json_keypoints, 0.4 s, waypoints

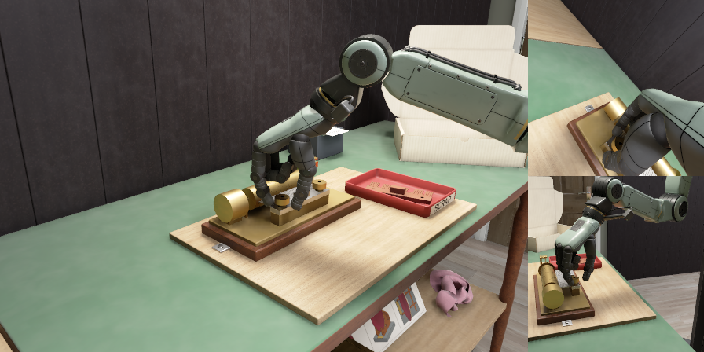R 467 398 91, 0 0 -100, 74 67 0, 16, tips 19 31 149, 20 81 150, 8 52 89, -13 49 79. Camera -154 732 386, 85 -41 -34, -44 -90 0
{"arm": {"points": [466.6, 397.7, 210.5, 453.1, 385.4, 90.5, 480.0, 409.7, 90.5], "thumb": [19.2, 30.9, 148.7], "index": [20.5, 80.6, 150.0], "middle": [8.4, 52.0, 89.0], "ring": [-13.3, 48.8, 79.4]}}

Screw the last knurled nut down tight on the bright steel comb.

{"arm": {"points": [492.3, 387.5, 210.0, 479.0, 375.9, 90.0, 505.0, 399.3, 90.0], "thumb": [20.2, 31.9, 148.7], "index": [20.3, 80.5, 149.9], "middle": [8.3, 52.0, 89.0], "ring": [-13.2, 48.7, 79.4]}}
